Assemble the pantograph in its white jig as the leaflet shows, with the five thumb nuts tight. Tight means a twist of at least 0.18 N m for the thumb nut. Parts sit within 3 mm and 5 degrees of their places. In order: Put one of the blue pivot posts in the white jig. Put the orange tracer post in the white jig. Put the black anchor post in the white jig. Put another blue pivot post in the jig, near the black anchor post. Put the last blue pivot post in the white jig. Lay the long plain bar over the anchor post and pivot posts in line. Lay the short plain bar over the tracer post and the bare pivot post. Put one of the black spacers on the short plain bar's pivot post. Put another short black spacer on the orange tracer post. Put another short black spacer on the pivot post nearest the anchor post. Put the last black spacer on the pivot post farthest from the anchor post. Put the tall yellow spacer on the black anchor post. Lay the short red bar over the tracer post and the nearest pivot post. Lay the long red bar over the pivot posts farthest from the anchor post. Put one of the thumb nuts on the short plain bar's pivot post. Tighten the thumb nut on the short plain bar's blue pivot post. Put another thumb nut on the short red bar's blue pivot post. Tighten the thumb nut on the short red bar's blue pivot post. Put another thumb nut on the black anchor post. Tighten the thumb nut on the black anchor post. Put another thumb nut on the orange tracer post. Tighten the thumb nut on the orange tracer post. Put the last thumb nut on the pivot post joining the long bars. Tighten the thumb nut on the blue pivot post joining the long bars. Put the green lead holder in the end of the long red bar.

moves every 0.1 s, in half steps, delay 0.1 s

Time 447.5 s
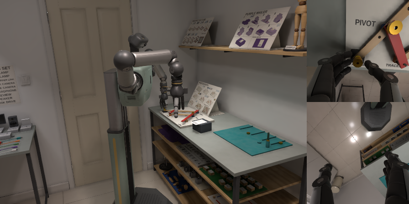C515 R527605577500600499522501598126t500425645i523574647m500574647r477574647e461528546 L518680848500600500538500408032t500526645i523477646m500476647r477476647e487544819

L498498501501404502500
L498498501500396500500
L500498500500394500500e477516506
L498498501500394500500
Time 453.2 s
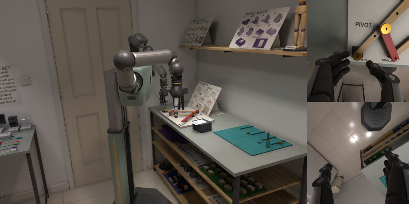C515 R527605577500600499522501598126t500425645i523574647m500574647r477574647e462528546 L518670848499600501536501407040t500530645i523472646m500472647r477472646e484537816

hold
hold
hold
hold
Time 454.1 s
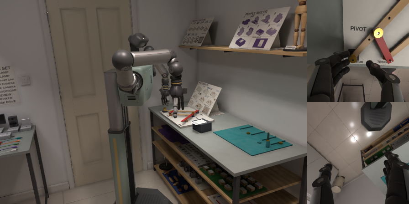C515 R526604572500600499526501597126t500425645i523574647m500574647r477574647e460528540 L529671843500600500532500405040t500530645i523472646m500472647r477472646e498537809

B542476453
B549472445
B554469438
B556468436
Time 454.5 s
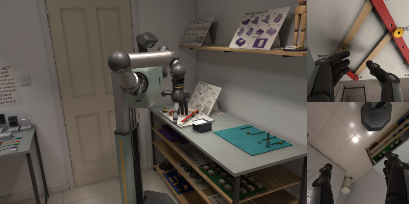C515 R526605546500600499540501592126t500425645i523574647m500574647r477574647e454528525 L569670814500600500518500402040t500530645i523472646m500472647r477472646e534537785

B558467433
B559466432
B558467433
B555469437
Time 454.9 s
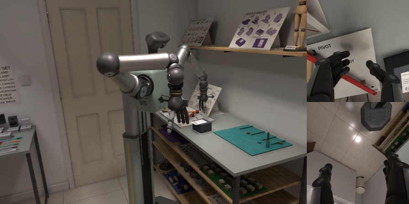C515 R519605518499600499555501583126t500425645i523574647m500574647r477574647e446528512 L609671774499600500500500400040t500530645i523472646m500472647r477472646e565537756

B552471441
B545474449
B539478456
B532483464
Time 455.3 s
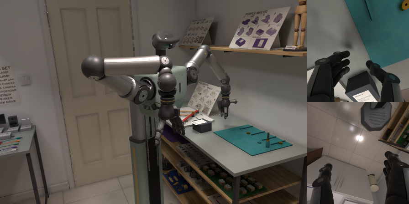C515 R506605488499600500570500571126t500425645i523574647m500574647r477574647e432528496 L643670722499600501481501402040t500530645i523472646m500472647r477472646e599537710

B523488473
B513493484
hold
hold
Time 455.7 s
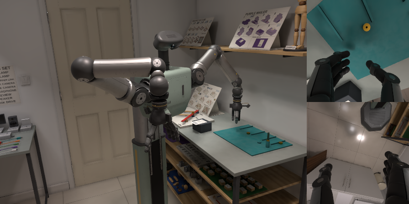C515 R500605478500600500575500566126t500425645i523574647m500574647r477574647e428528492 L653670703500600501474501403040t500530645i523472646m500472647r477472646e606537698

hold
hold
hold
hold
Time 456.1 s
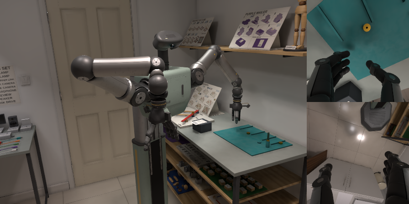C515 R500605480500600499575501566126t500425645i523574647m500574647r477574647e428528492 L653671704500600500474500403040t500530645i523472646m500472647r477472646e606537698

hold
hold
hold
hold
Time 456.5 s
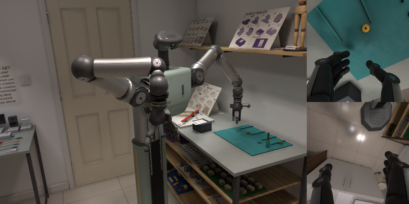C515 R500605479499600500575501566126t500425645i523574647m500574647r477574647e428528492 L653670703500600501474501403040t500530645i523472646m500472647r477472646e606537698

L503500497500486500500t500498500i500502500m500502500r500502500
L510502492500470500500t500497499i500501500r500501500
L512502492500464500500t500493498i500503499m500504499r500503499
L511502494500464500500t500499500i500501500m500501500r500501500
